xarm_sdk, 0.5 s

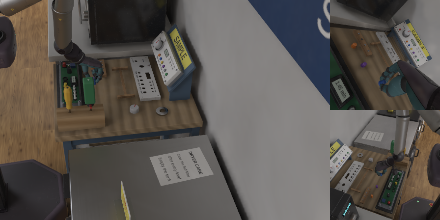R 454 27 70, 6 -17 -98, 94 33 0, 7, tips 14 35 125, 24 56 126, 7 58 125, -10 41 61, -21 40 55. Base. Camera 297 -1507 1209, 24 72 -65, 96 -27 5
arm.set_servo_cartesian([454.5, 26.6, 69.8, 180.0, 10.3, 109.3])
arm.set_gripper_position(61)
arm.move_thumb(14.4, 35.1, 124.7)
arm.move_index(23.9, 56.4, 126.1)
arm.move_middle(6.5, 57.7, 125.5)
arm.move_ring(-10.0, 40.8, 61.0)
arm.move_little(-21.5, 40.2, 55.3)
base.move(0.0, 0.0, 0.0)

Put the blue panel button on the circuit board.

arm.set_servo_cartesian([349.0, 78.3, 73.7, 179.8, 10.0, 130.9])
arm.set_gripper_position(0)
arm.move_thumb(15.6, 40.4, 122.9)
arm.move_index(23.3, 53.2, 124.9)
arm.move_middle(6.3, 56.1, 124.8)
arm.move_ring(-10.1, 40.6, 61.6)
arm.move_little(-21.1, 40.1, 55.2)
base.move(0.3, 0.2, 0.0)
